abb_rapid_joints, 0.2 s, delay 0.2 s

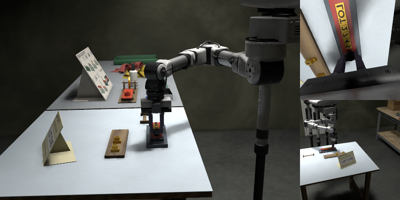R joints 93 93 -93 128 -90 87 141, 571 -188 58, 0 -1 -100, -96 29 0, 27. Torso joints 609. Base. Camera 1022 1054 506, -32 -92 -24, -94 33 -3
MoveAbsJ [93.1,92.6,-92.6,127.7,-89.7,86.6,141.4], vmax, fine, tool0;
g_MoveTo 26.9;
Set_torso [609.1];
Set_base [0.0,0.0,0.0];

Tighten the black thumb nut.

MoveAbsJ [93.5,92.4,-92.5,127.8,-89.8,86.3,142.1], vmax, fine, tool0;
g_MoveTo 45.9;
Set_base [-0.2,-0.1,0.0];
